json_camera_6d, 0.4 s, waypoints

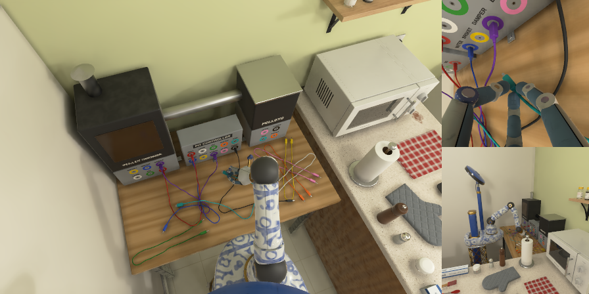R 49 137 1395, -67 1 74, 54 68 49, 9, tips 0 -17 146, 8 5 151, -10 3 149. Base. Camera 1335, -1 -49 -87
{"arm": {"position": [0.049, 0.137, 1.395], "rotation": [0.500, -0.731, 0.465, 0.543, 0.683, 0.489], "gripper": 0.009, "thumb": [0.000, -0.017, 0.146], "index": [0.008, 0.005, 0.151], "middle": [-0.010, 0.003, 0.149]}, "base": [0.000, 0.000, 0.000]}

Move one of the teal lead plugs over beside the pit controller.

{"arm": {"position": [0.063, 0.116, 1.357], "rotation": [0.588, -0.341, 0.733, 0.242, 0.939, 0.243], "gripper": 0.000, "thumb": [0.000, -0.017, 0.146], "index": [-0.003, 0.000, 0.146], "middle": [-0.002, 0.005, 0.146]}, "base": [0.000, 0.000, 0.000]}
